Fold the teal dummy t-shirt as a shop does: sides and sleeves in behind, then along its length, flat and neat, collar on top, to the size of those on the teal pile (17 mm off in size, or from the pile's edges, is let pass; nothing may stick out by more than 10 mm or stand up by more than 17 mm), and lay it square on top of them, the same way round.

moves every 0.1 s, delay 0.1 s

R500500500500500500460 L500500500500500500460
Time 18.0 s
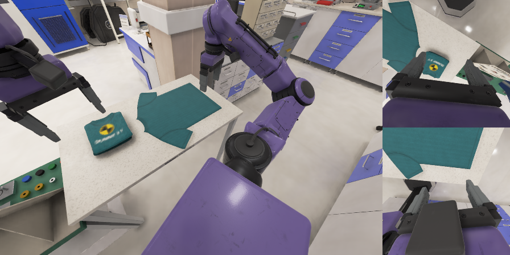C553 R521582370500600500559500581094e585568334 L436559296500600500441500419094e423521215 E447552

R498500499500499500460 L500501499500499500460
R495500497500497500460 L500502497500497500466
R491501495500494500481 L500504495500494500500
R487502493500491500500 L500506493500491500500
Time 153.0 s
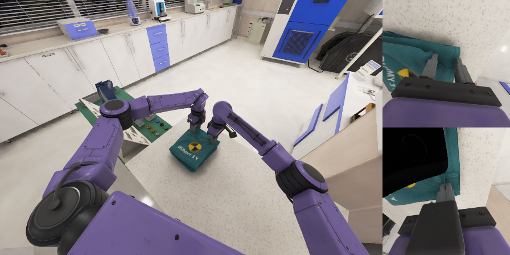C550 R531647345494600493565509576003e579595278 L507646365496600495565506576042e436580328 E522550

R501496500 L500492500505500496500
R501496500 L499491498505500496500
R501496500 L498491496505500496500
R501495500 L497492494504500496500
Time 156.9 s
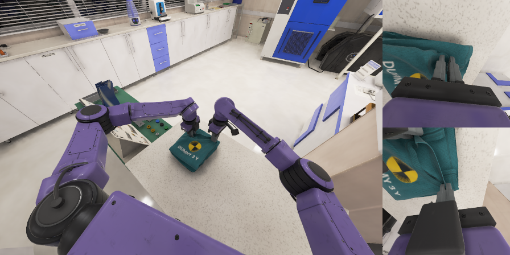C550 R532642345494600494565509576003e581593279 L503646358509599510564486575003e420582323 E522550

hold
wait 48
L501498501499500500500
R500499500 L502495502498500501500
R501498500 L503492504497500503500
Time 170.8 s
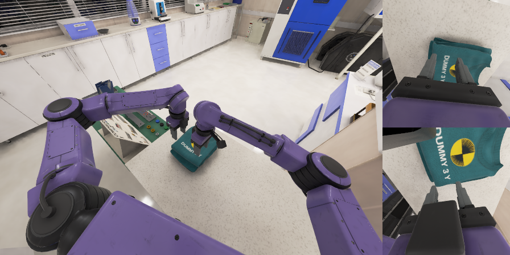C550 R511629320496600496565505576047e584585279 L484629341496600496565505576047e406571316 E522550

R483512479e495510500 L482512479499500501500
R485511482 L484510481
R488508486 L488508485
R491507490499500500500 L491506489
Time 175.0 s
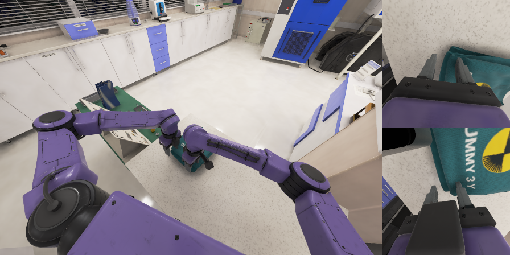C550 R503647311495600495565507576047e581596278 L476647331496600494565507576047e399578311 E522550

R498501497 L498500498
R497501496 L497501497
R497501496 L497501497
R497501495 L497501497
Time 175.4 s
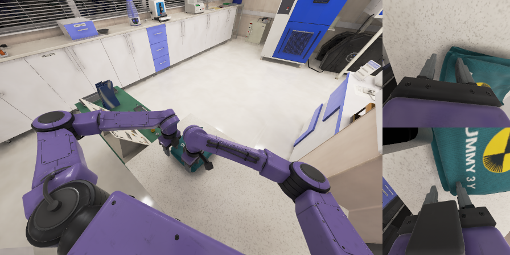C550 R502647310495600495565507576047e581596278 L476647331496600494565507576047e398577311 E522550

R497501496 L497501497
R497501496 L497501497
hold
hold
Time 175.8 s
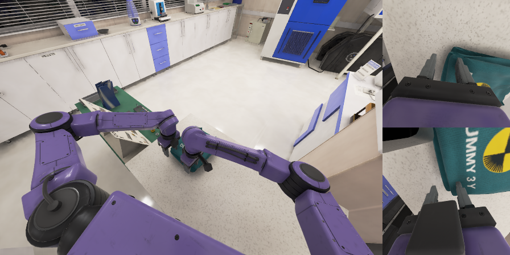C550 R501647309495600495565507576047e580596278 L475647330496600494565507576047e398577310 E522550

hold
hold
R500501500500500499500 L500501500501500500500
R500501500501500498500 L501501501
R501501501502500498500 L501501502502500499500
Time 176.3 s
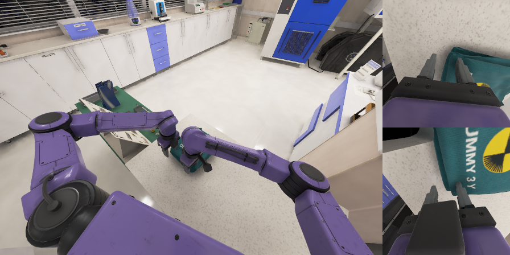C550 R501647309496600495565506576047e580595278 L475647330496600495565506576047e398577310 E522550

R501501502503500497500 L502502503503500498500
R502502503503500497500 L502502503504500497500
R502502503503499497500 L503502503504500497500
R503502504503500497500 L503502503504499497500
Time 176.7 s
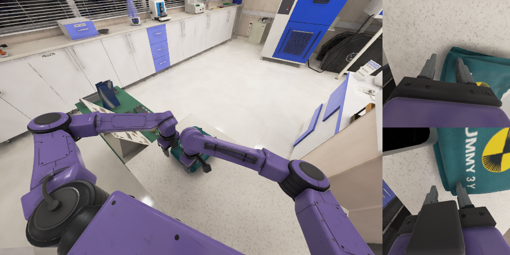C550 R502647310499600498565502576047e580594279 L475647330498600498565503576047e397578309 E522550

R503502504503500497500 L503502504504500497500
R503502503503500497500 L503502503503500497500
R502502503503500498500 L502502503502500497500
hold
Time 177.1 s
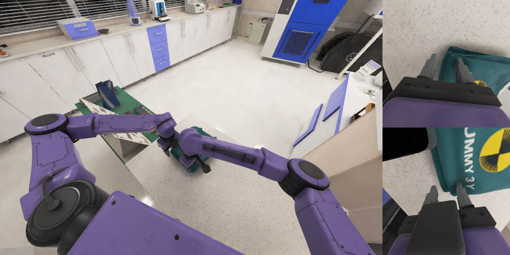C550 R502648311503600502565496576047e579593279 L476648331502600503565497576047e396578308 E522550

hold
hold
hold
R502501501501500499489 L501501501502500499488
R502502502502500498500 L502502502503500498500
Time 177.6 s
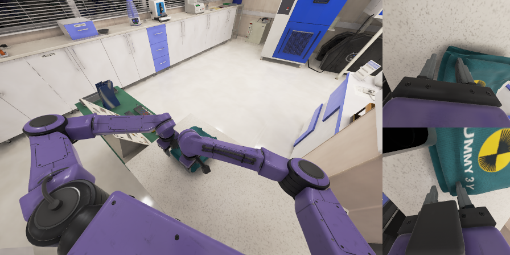C550 R503648311503600504565495576047e579593279 L477648332503600504565495576047e395578308 E522550

R503502503503500497500 L503502503504500497500
R503503503504500497500 L503503503504500497500
R503503503504500496500 L503503503504500497500
R503503504504500497500 L503503503504500497500
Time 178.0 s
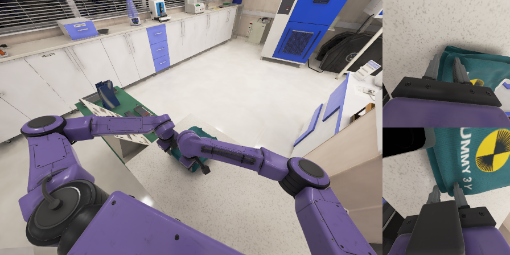C550 R504648312507599508565490576035e579592280 L478648333507599508565489576034e394578306 E522550

hold
R502502502
hold
hold
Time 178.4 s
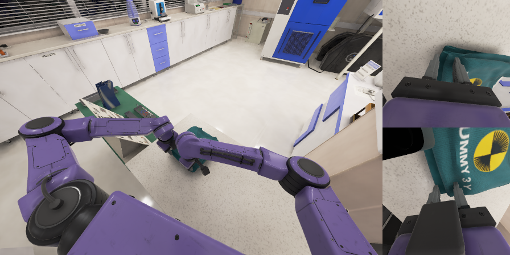C550 R504648313509599511564486575035e579591280 L478648333509599511564486575034e394578306 E522550

R502502502500500500489 L502502503499501500490
R504502504e501504499 L503502504
R505502505e501504499 L503502505
R504502504499500500500e501504499 L503502504
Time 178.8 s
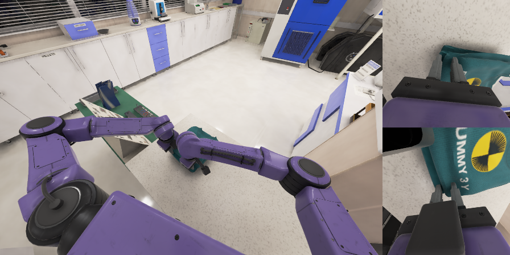C550 R505648314509599511564486575024e579592280 L479648334509599511565486575024e394578306 E522550

hold
L502502503
hold
hold
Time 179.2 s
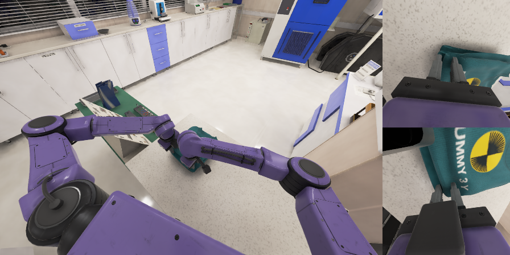C550 R505648314509599510564486575024e579592280 L479648335509599511565486575024e395578307 E522550

hold
R502502503500500500492 L501502502500500500492
R504502505 L502502503
R504503505 L503503503499499500500
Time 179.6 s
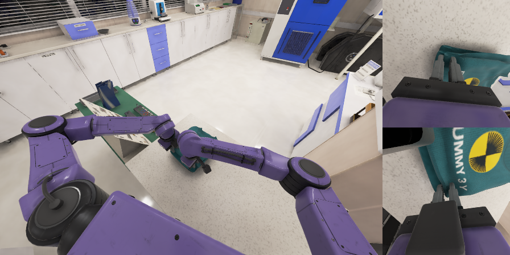C550 R506648315509599511564486575016e579592280 L479648335509599511565486575017e395578307 E522550

R504503505 L503503503499499500497
hold
L502503503
hold
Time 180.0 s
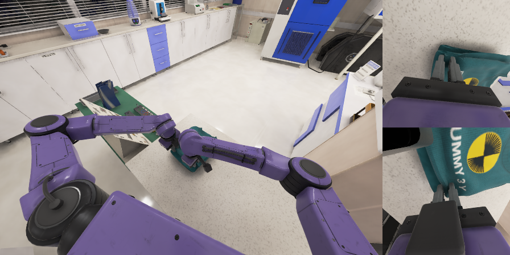C550 R506648316509599511564486575016e580592280 L480648336509599510564486575014e396579308 E522550

hold
hold
L500503501500500500505
R501503502500500500492 L500503501500500500493
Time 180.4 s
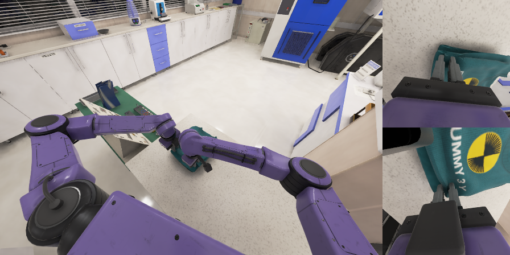C550 R506648316509599511564486575016e580592280 L480648336510599510564486575019e396579308 E522550

R501503502500500500492 L500502501500500501490
R501503501500500500495 L500503501500500501495
R500503500499500500495 L500503501500500501495
hold
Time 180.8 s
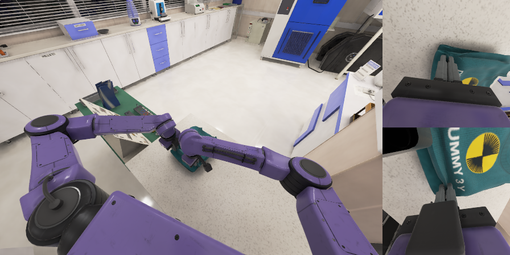C550 R506648316509599511564486575007e580592280 L480648336509599511564486575006e396578308 E522550

R501504501
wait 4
R500502500 L500502502
R500501500 L499501501
R499499499 L499499501
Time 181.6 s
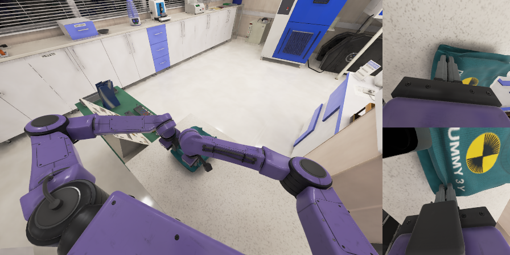C550 R506648316509599511564486575007e580591280 L480648336509599511564486575006e396578308 E522550

R499499499 L498498501
R498498497 L498498500
R497499496 L497499499
R495499495 L497499497
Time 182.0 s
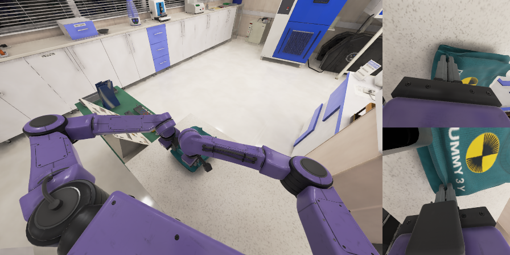C550 R506647315509599511564486575007e579590280 L480647336509599510564486575006e395578307 E522550

R495500494 L496499496
R495500495e497502500 L496499496
R496500495e497503500 L496500496500500500490
hold
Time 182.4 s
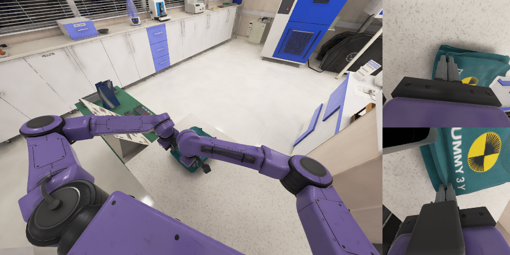C550 R505647314509599510564486575007e579590280 L479646334509599511564486575006e394578306 E522550

hold
hold
hold
hold
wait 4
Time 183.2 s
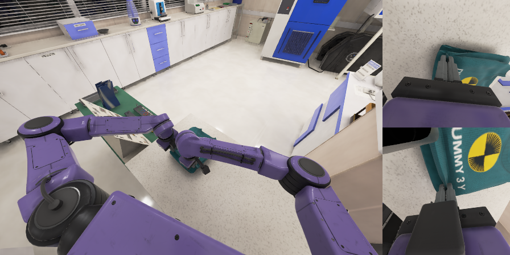C550 R504647313509599510564486575007e578591280 L478647334509599511564486575005e393578306 E522550

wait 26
R500499500 L500499500
R501497500 L501497500
R501495500 L501495500
R501493500 L501493500
R501492500 L500492500
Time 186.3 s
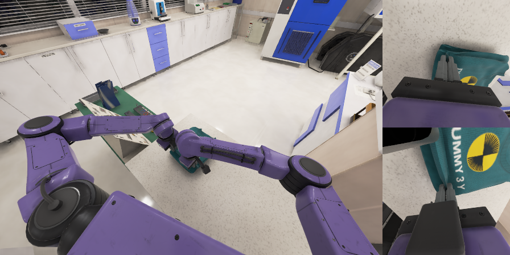C550 R504645313509599510564486575007e579590280 L478645334509599511564486575005e394578306 E522550

R500491500501501500500 L500491500
R499491499 L500491499
R498492497 L499491498
R496495495 L497494496
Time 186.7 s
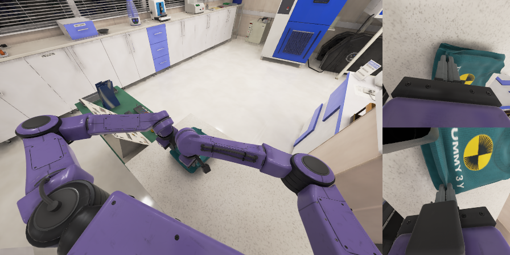C550 R504642313509599511565486575007e579588280 L478642334509599511564486575005e393577305 E522550

R495498494 L496498494
R494501494e497504500 L495502494
R495503495e496505500 L496504495
R497506496 L497506497
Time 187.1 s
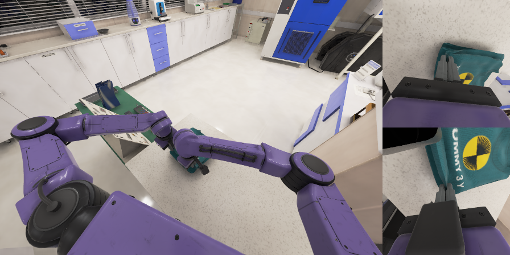C550 R502642311509599511565486575007e578588281 L477642332509599511564486575005e392577304 E522550

R499507498 L499507498
R500508499 L500507499
R500506499 L500505500
L500503500
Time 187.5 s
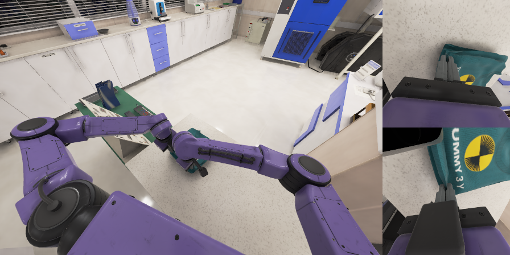C550 R502645310509599511565486575007e577589280 L477645331509599510564486575005e392577304 E522550

hold
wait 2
R500501500499500501500 L500501500499501501500
R500502500498500502500 L500502500498501502500
R500503500496500503500 L500503500497500503500
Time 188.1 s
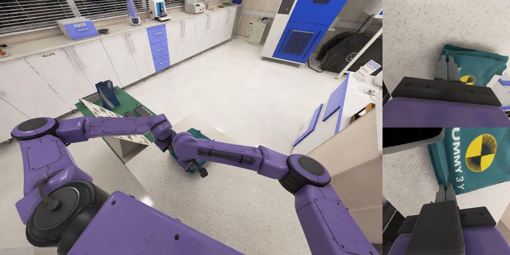C550 R502645310509599511565486575007e578590280 L477645332509599510565487575005e392577304 E522550

R500504500496499503500 L500503500496500503500
R500504500496499504500 L500503500496500503500
R500504500496499504500 L500504500496500503500
R501504500496500503500 L500504500497500503500
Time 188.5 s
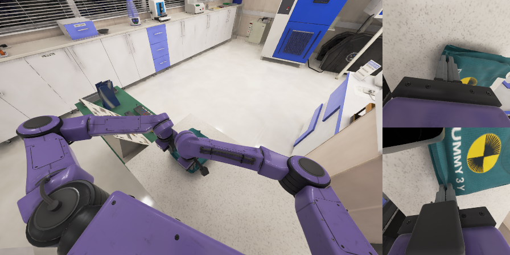C550 R502646310505600507565491576007e578591280 L476646331506600506565492576005e394577306 E522550

R501504501497500502500 L500504501497500503500
R501503501498500502500
L500502501
hold
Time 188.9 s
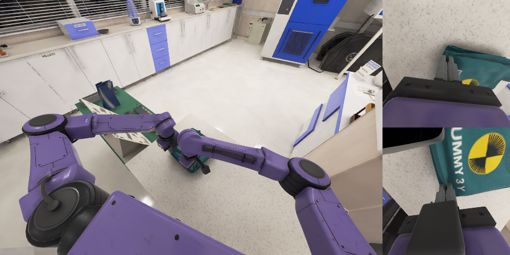C550 R502647310502600503565497576007e580593279 L476647332502600502565497576005e396577308 E522550

hold
R501503501500500499518 L500502502500500500519
R501504501 L501503502
R501504502e497504500 L501503502501500500500
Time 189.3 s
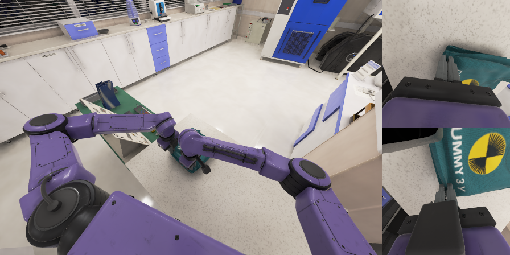C550 R502647310502600503565497576025e579593279 L476647332502600502565497576022e396578308 E522550

R501502501500500499500e497504500
hold
hold
hold
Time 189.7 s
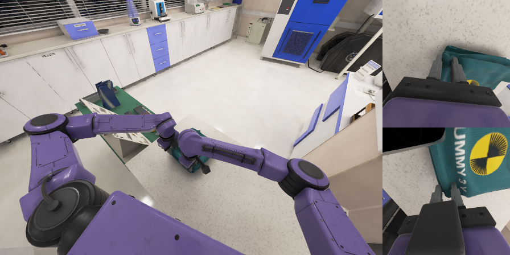C550 R502648310503600503565496576025e579594279 L477647332502600503565496576024e396578308 E522550

R500498500499501501500 L499498500499500501500
R499495499 L498495499
R499490499 L498490499498499501500
R499485499499500501500 L499485498498499501500
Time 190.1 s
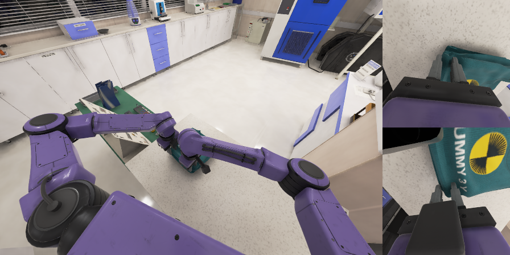C550 R502646310502600502565497576025e579593279 L476646332502600502565497576024e396577308 E522550

R499480499499500502500 L499480499
R500477499498500502500e502488502 L500477499499500501500
R501476500e501488502 L501476501499500501500
R502476502e501488502 L502477502
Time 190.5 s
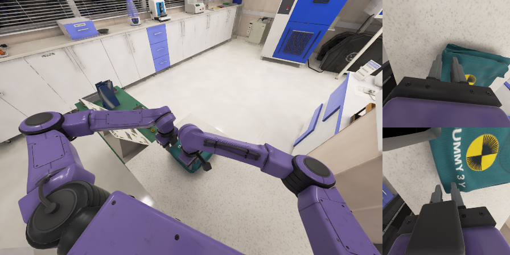C550 R502640310500600500565500576025e580590280 L476640331501600501565499576024e395576308 E522550

R505478505 L505478506499500501500
R508480509 L508480510
R512481513 L512481515
R515483516 L514483518
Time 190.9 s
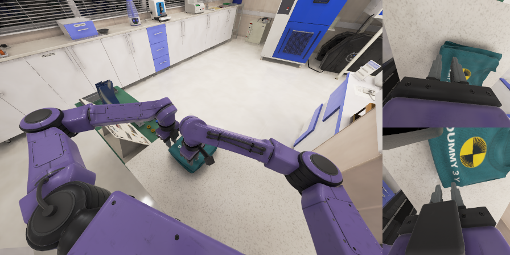C550 R504632312500600500565500576025e581584280 L478632334500600500565500576024e398573310 E522550

R517486517e506494499 L515487519
R517489517e507498498 L515490518
R517492517 L515492518
R517494517 L515493518
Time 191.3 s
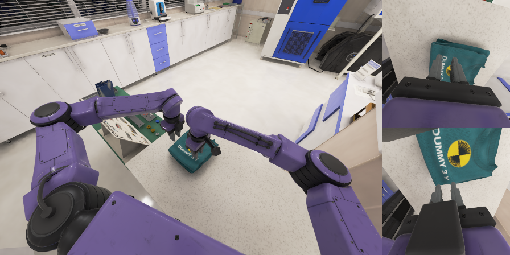C550 R510627318500600500565500576025e583582280 L483627341500600499565501576024e404571315 E522550

R517495518 L515494519
R517495518 L515496519e517501511
R515496517 L515497517
R514498515e502503499 L513498515
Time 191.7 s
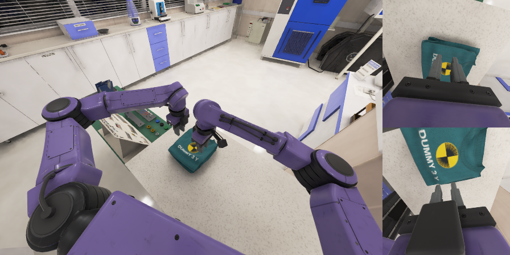C550 R515626324500600500565500576025e585581279 L488626347500600499565501576024e410570318 E522550

R511499512 L511498513
R508500508 L508499510
R505500505
R502500502
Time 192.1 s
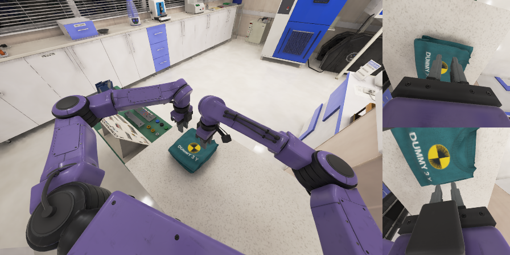C550 R518626328500600500565500576025e585582279 L491626351500600499565501576024e413570320 E522550

hold
hold
R503501499500500500536 L499501503500500500536
R507502498 L497503506
R512505496 L495505511
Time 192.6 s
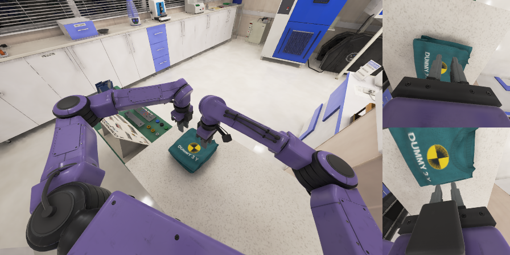C550 R519626328500600500565500576042e586582279 L491626352500600500565500576045e413570321 E522550

R516508495 L493508514
R518511495e517510491 L493511517501501500500
R518513495e516511491 L493513517
R517514496e514513491 L494515516
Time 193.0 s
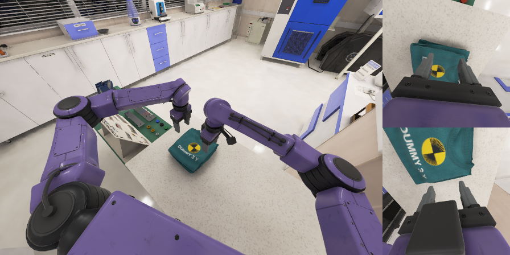C550 R524629326500600500565500576061e592585276 L489629356500600500565500576060e413571321 E522550

R515516496 L495516515
R513518497 L496518514
R511520498 L498520513
R510522498 L499521511
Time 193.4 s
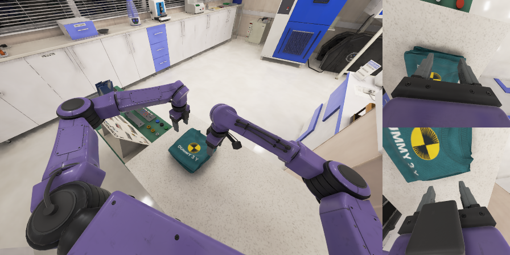C550 R529634325500600500565500576061e595589274 L487635362500600500565500576060e414574321 E522550

R508523499e504517493 L499522508
R505524499 L499523505
R502523500 L500523502
R501522500 L500523500
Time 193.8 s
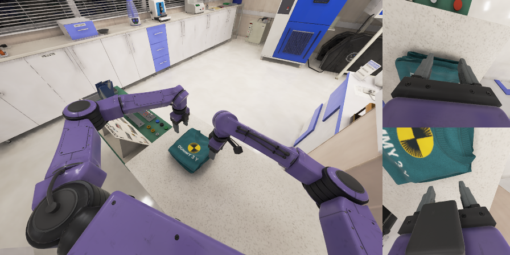C550 R532642325500600500565500576061e596594272 L487642364500600500565500576060e416577322 E522550

R500520500 L500520500
R499517500 L500517500
R499512500e498510498 L501512499
R499507500501500500500 L501507499
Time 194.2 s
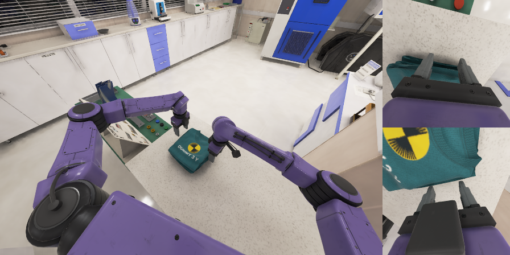C550 R532649325500600499565500576061e595597271 L487649364500600500565500576060e416579322 E522550

hold
hold
hold
R500501500 L500501500
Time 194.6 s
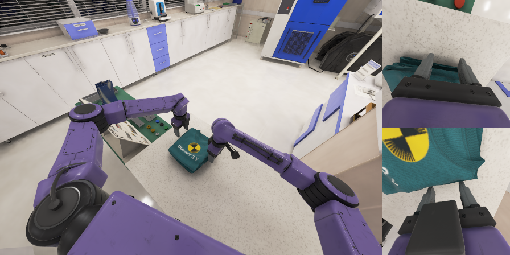C550 R531650325500600500565500576061e595598271 L487650364500600500565500576060e416579322 E522550

R500503500
R500505500 L500502499500499500500
R500507500 L501502498
R500506501 L502501497
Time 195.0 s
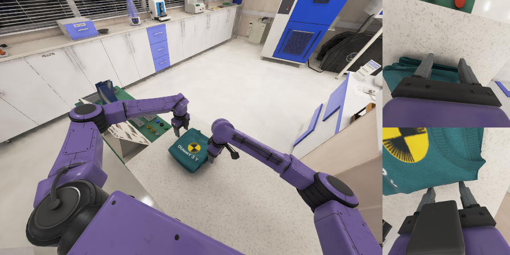C550 R531651325500600500565500576061e595599271 L487651364500600500565500576060e416580322 E522550

R499504501 L503500497
R497502503 L504500497
R495500504 L504499497
R495499504500499500500 L503498497
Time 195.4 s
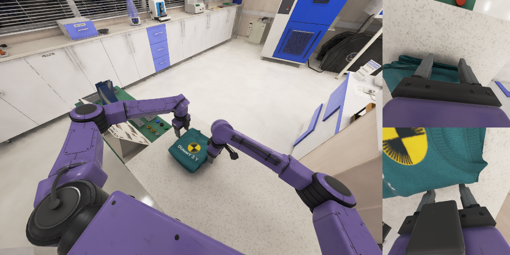C550 R531653326500600500565500576061e594599271 L488651363500600500565500576060e417580322 E522550

R496497504 L503497498
R497495503 L503496498
R497493503 L503496497
R497492502 L503496497
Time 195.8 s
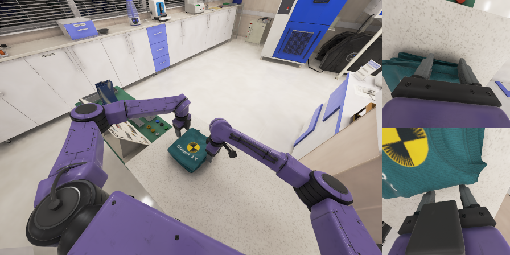C550 R529651327500600500565500576061e593598272 L490650362500600500565500576060e417579322 E522550

R497492502 L502496498
R497493502 L502496498
R498494502e498499501
R499495501e498501500 L501497499
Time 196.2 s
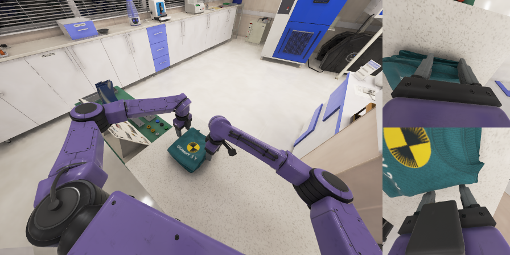C550 R528649328500600500565500576061e592597273 L490648361500600500565500576060e417579322 E522550

R499496500
hold
R500499500
hold
hold
